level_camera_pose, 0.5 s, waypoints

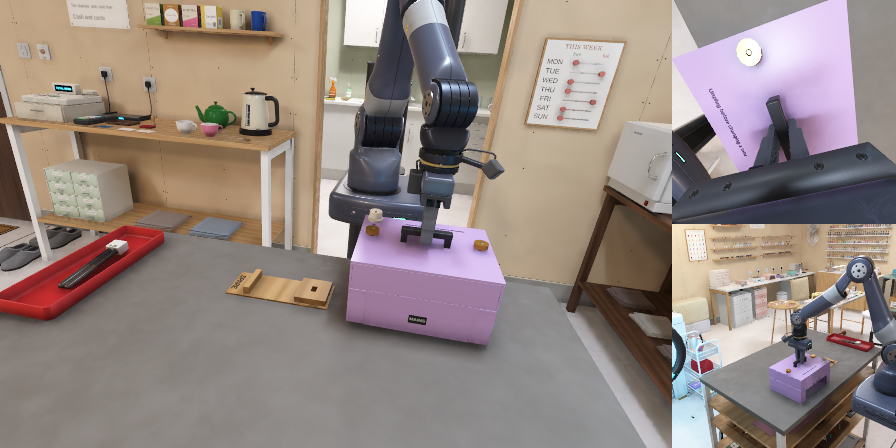R 178 271 613, 0 100 2, -19 2 -98, 16. Base. Camera 1290, 2 39 92, 100 -6 0
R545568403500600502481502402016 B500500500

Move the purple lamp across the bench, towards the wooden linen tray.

R530558381500600500481500402006
